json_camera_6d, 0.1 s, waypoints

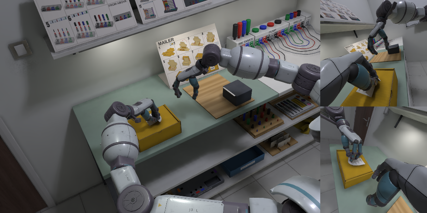R 135 -59 1464, 6 84 54, -92 -16 35, 60, tips 21 18 153, 30 98 154, 6 98 154. L -24 56 1422, 47 54 70, -38 84 -39, 0, tips 22 -52 152, 31 -64 154, 6 -61 152. Base. Camera 1879, -11 -76 -64
{"right": {"position": [0.135, -0.059, 1.464], "rotation": [-0.381, 0.522, -0.763, -0.922, -0.158, 0.353], "gripper": 0.060, "thumb": [0.021, 0.018, 0.153], "index": [0.030, 0.098, 0.154], "middle": [0.006, 0.098, 0.154]}, "left": {"position": [-0.024, 0.056, 1.422], "rotation": [0.796, 0.080, -0.600, -0.381, 0.837, -0.393], "gripper": 0.000, "thumb": [0.022, -0.052, 0.152], "index": [0.031, -0.064, 0.154], "middle": [0.006, -0.061, 0.152]}, "base": [0.000, 0.000, 0.000]}

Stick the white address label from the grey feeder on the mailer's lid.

{"right": {"position": [0.134, -0.059, 1.464], "rotation": [-0.381, 0.522, -0.763, -0.922, -0.158, 0.353], "gripper": 0.061, "thumb": [0.021, 0.018, 0.153], "index": [0.030, 0.098, 0.154], "middle": [0.006, 0.099, 0.154]}, "left": {"position": [-0.020, 0.065, 1.429], "rotation": [0.838, 0.142, -0.526, -0.442, 0.742, -0.504], "gripper": 0.000, "thumb": [0.025, -0.065, 0.147], "index": [0.029, -0.052, 0.150], "middle": [0.006, -0.059, 0.151]}, "base": [0.000, 0.000, 0.000]}
